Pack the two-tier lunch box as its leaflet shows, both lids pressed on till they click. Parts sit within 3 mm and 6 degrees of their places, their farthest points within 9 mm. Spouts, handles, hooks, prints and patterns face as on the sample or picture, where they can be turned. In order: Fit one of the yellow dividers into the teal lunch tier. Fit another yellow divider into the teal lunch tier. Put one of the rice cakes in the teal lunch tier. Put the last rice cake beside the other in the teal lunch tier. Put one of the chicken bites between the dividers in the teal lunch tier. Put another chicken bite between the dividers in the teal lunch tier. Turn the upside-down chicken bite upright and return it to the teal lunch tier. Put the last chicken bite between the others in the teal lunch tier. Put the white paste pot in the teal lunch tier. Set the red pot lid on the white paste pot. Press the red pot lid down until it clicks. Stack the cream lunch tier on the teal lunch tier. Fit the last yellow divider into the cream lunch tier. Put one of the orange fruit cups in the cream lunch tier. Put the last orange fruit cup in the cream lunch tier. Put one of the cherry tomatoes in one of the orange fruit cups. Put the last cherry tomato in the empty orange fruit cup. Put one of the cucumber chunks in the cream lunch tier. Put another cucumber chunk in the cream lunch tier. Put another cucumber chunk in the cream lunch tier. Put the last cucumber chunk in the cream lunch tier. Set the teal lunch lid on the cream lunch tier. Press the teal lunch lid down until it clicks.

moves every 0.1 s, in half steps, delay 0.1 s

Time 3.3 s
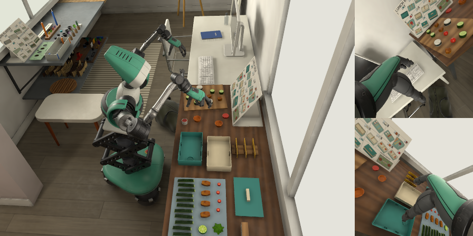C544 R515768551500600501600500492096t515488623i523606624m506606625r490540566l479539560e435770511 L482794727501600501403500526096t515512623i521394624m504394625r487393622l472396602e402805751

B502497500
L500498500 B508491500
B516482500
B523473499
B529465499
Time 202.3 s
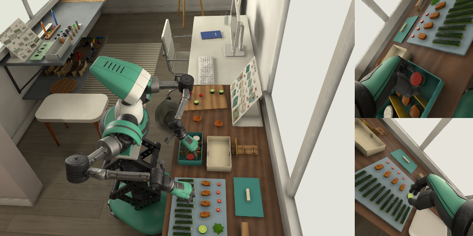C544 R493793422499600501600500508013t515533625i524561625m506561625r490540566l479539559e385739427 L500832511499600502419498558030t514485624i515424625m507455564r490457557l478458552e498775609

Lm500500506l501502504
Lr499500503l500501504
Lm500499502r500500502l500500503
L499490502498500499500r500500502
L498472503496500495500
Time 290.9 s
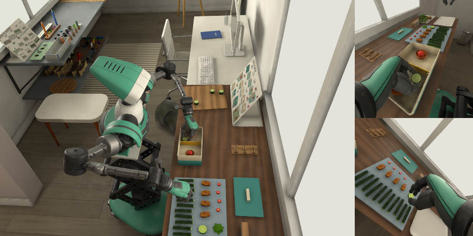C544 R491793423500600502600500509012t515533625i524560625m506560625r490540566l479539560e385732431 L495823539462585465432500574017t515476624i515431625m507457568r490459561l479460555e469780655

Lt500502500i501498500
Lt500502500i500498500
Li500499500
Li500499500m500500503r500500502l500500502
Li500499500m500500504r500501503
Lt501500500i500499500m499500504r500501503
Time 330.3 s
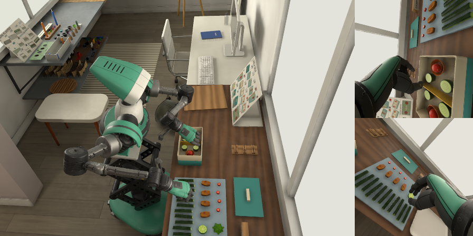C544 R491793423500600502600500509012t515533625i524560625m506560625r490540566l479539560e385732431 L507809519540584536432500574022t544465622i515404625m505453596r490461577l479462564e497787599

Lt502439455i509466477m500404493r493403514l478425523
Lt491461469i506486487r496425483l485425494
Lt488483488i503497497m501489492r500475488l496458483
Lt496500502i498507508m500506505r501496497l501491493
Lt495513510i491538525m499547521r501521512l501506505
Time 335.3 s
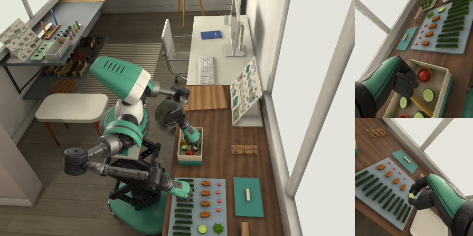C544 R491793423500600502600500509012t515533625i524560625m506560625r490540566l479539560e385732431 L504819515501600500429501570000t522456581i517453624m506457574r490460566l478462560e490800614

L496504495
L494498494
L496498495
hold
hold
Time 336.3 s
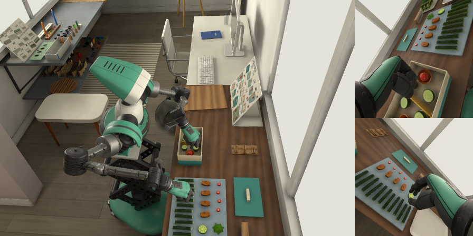C544 R491793423500600502600500509012t515533625i524560625m506560625r490540566l479539560e385732431 L503815514501600500429501570000t522456581i517453624m506457574r490460566l478462560e490799612

hold
L500498500
hold
L501496503
L506474513500498500500
L512454529500496500500
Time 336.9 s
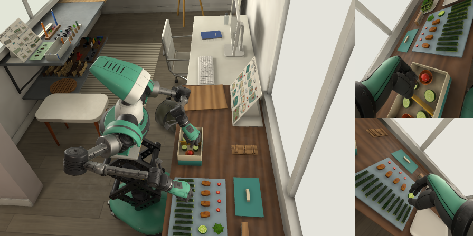C544 R491793423500600502600500509012t515533625i524560625m506560625r490540566l479539560e385732431 L503813515501600500429501570000t522456581i517453624m506457574r490460566l478462560e491798611

L525456561500494500500
L538470590502490501500
L544480606501488503500
L543484608500488500500e463484595
L543484608500488500500
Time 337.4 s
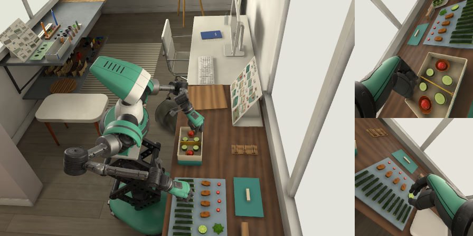C544 R491793423500600502600500509012t515533625i524560625m506560625r490540566l479539560e385732431 L511804535501600500423501564000t522456581i517454624m506457574r490460566l478462560e489795624

L544482606500488500500
L540482606500488500500
L536482608502488501500
L529482611502488501500
L527482611500488500500
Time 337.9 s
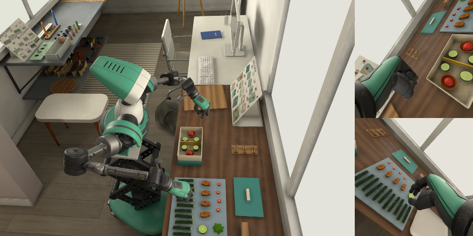C544 R491793423500600502600500509012t515533625i524560625m506560625r490540566l479539560e385732431 L521800563501600500417501555000t522456581i517454624m506457574r490460566l478462560e476790647

L518482613500488500500
L511482613500488500500
L501482614500486500500
L494482614502486501500
L488482613502488501500
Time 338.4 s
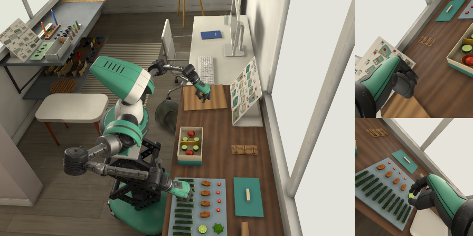C544 R491793423500600502600500509012t515533625i524560625m506560625r490540566l479539560e385732431 L524795596501600500410501544000t522456581i517454624m506457574r490460566l478462560e448773667

L482482611500488500500e371362520
L476480613500486500500e371370499
L472478615500486500500
L471480614500488500500
L470482611500488500500
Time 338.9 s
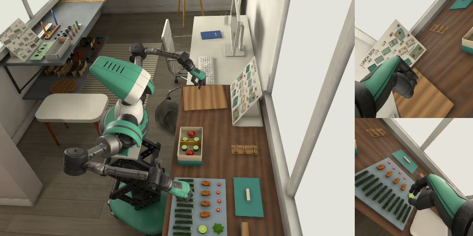C544 R491793423500600502600500509012t515533625i524560625m506560625r490540566l479539560e385732431 L519790622501600500407501536000t521456581i517454624m506457574r490460566l478462560e422748668

L470484611500486500500
L472492605500488500500
L479514574500492500500
L488534542502496501500
L497528517
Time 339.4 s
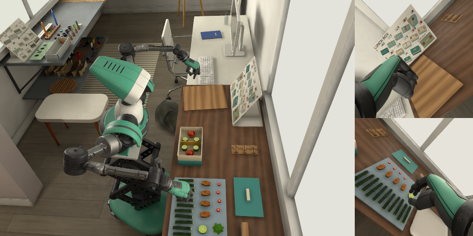C544 R491793423500600502600500509012t515533625i524560625m506560625r490540566l479539560e385732431 L512790646502600499404502527000t521456581i517454624m506457574r490460566l478462560e405743664

hold
hold
L498500499
hold
R501500498 L500500500
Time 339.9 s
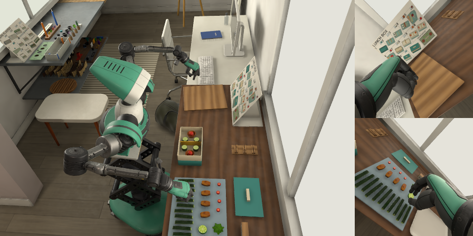C544 R491793423500600502600500509012t515533625i524560625m506560625r490540566l479539560e385732431 L511793647501600500404501526000t521456581i517454624m506457574r490460566l478462560e404743663

R507500497
R514502492e510516485
R522504488501502498500e513528475
R531508484502502497500e519538470
R540510482503500495500e526544467
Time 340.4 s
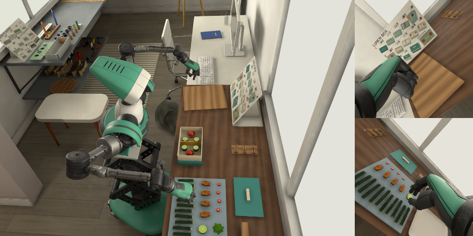C544 R495793421501600502600499508012t515533625i524560625m506560625r490540566l479539560e388737427 L512793647501600500404501526000t521456581i517454624m506457574r490460566l478462560e404743663

R547512482503500495500e537552464
R557512481e545556462
R565518484502502497500e555566461
R572520487502504497500e565568465
R581522492502504497500e570570471
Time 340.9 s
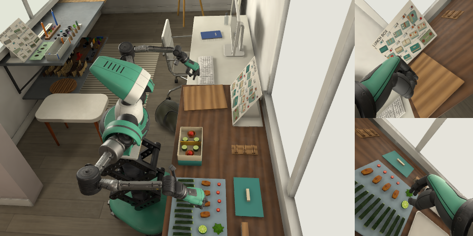C544 R511798417504600505600495507012t515533625i524560625m506560625r490540566l479539560e400753417 L512793647501600500404501526000t521456581i517454624m506457574r490460566l478462560e404743663

R588524499502504497500e580570477
R593524509503506499500
R597524519502506501500
R599522527500506500500
R599520534500508500500e604550516
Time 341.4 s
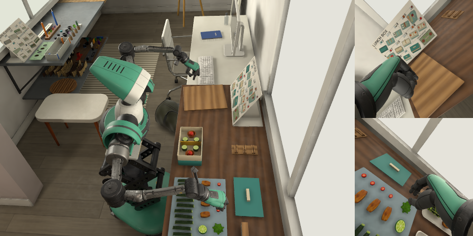C544 R532803419504600508600496503012t515533625i524560625m506560625r490540566l479539560e420767414 L512793647501600500404501526000t521456581i517454624m506457574r490460566l478462560e404743663

R597516545499508502500e601536524
R593512554496506502500e598528531
R586510559496506502500e594526538
R578504561496506502500e585520542
R569500560494506501500e577514544
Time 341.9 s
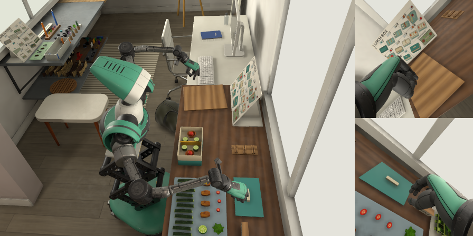C544 R556807432502600507600498497012t515533625i524560625m506560625r490540566l479539560e446777421 L512793647501600500404501526000t521456581i517454624m506457574r490460566l478462560e404743663

R560498559494506501500
R551494554494506501500
R541496547494504501500
R530496538
R520496529497502501500
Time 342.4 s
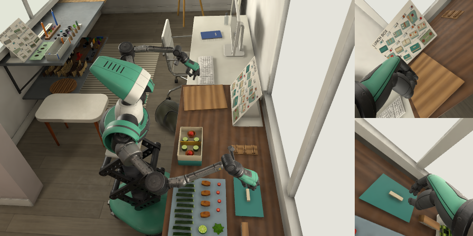C544 R570807446500600502600500493012t515533625i524560625m506560625r490540566l479539560e463779432 L512793647501600500404501526000t521456581i517454624m506457574r490460566l478462560e404743663

R511496516
R505496508
hold
R500500500
hold
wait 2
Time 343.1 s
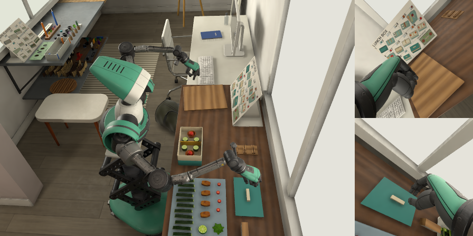C544 R572806449499600501600501492012t515533625i524560625m506560625r490540566l479539560e467778435 L512793647501600500404501526000t521456581i517454624m506457574r490460566l478462560e404743663

R500520500t500496500i500504500m500504500
R500542500t500491500i500509500m500509500
R500562500
R500568500
R500562500i500502500m500502500
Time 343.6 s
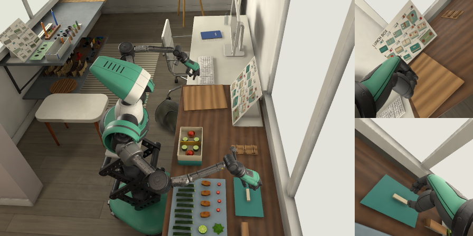C544 R572817449499600501600501492029t515525625i524568625m506568625r490540566l479539560e465783435 L512793647501600500404501526000t521456581i517454624m506457574r490460566l478462560e404743663

R500546500
R499524502
hold
R500500500
hold
R500502500498502499500
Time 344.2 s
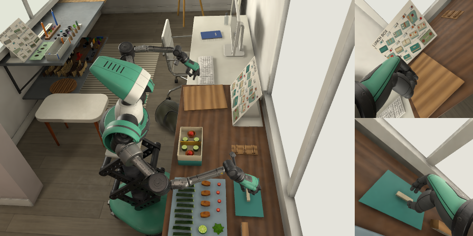C544 R572824450500600501600501492030t515525625i524569625m507569625r490540566l479539560e465785435 L512793647501600500404501526000t521456581i517454624m506457574r490460566l478462560e404743663

R502518504
R504534505
R504542505
R502542501
R500536500
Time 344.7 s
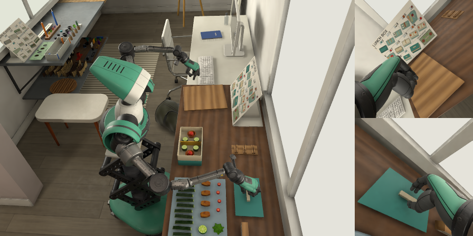C544 R573832450500600501600500491030t515525625i524569625m507569625r490540566l479539560e465788437 L512793647501600500404501526000t521456581i517454624m506457574r490460566l478462560e404743663

R498526499
R500514500
hold
hold
Rt500504500i500498500m500497500
Rt500507500i500496500m500495500
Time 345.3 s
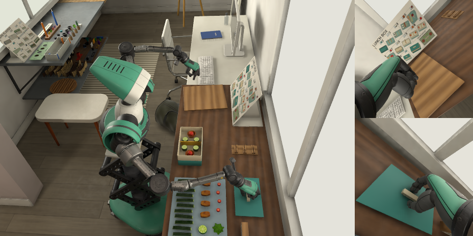C544 R573836450500600501600500491030t515525625i524569625m507569625r490540566l479539560e465790437 L512793647501600500404501526000t521456581i517454624m506457574r490460566l478462560e404743663

Ri500496500m500495500
Rt500506500i500495500m500495500
Rt500505500i500495500m500495500
Rt500505500i500495500m500495500
Rt500501499i500495500m500498500
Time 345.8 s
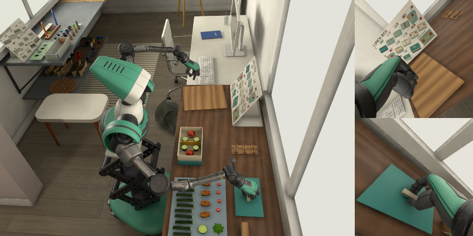C544 R573836450500600501600500491015t515532625i524563625m507562625r490540566l479539560e465790437 L512793647501600500404501526000t521456581i517454624m506457574r490460566l478462560e404743663

Rt500504499i500499500
Rt501510497i499498499m500496498r500500499l500500499
Rt502516495i499496498m499494497r500500497l501500497
Rt502516495i499494498m499493497
Ri499493498r500500497l501501497
Rr500500497l501500497
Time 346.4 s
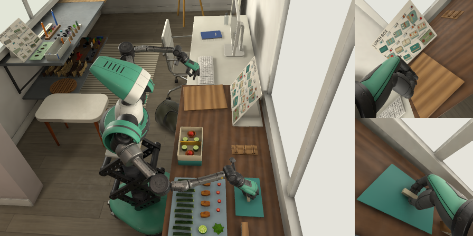C544 R573836450500600501600500491012t515535624i524561625m506561625r490540563l479539557e465790437 L512793647501600500404501526000t521456581i517454624m506457574r490460566l478462560e404743663

Rr500500497l500500498
Rt501515495r500500497l500500498
R498494499
R497470501r500501497l500501498
R496442507
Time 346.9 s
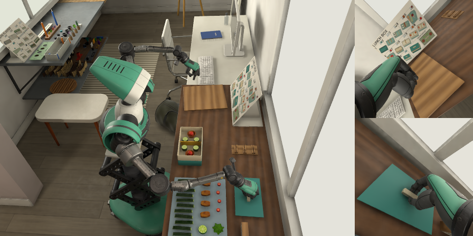C544 R573835450500600501600500491011t515535624i524561625m506561625r490540559l479540554e464789437 L512793647501600500404501526000t521456581i517454624m506457574r490460566l478462560e404743663

R484420521
R468416539r499501499l500501499
R454430561
R443454575
R436474583r500501499l500501499
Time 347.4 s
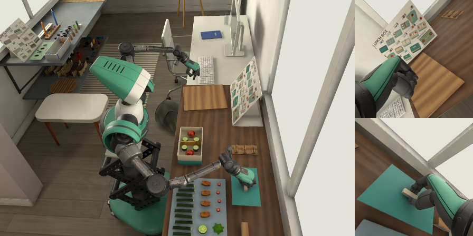C544 R565817460501600500600500491011t515535624i524561625m506561625r490541557l478541552e461785432 L512793647501600500404501526000t521456581i517454624m506457574r490460566l478462560e404743663

R432480585
R431482587e489496491
R433484588502498501500
R433484588
R433484588
